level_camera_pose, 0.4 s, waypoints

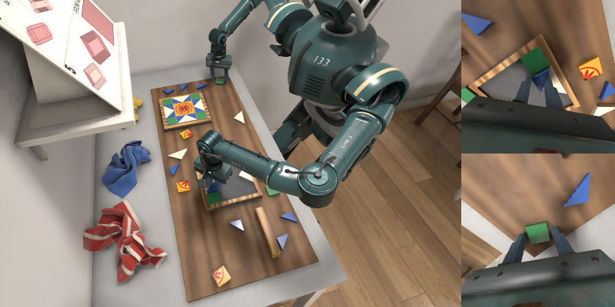R -59 810 1139, 0 100 0, -98 0 22, 53. L -58 787 516, 1 100 0, -87 1 49, 27. Base. Camera 842, -1 77 64, 100 1 0
R485702535500600500402500522053 L485697379501600500413501549027 B500500500

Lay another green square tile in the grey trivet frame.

R485703535500600500402500522033 L485699378501600500413501549017
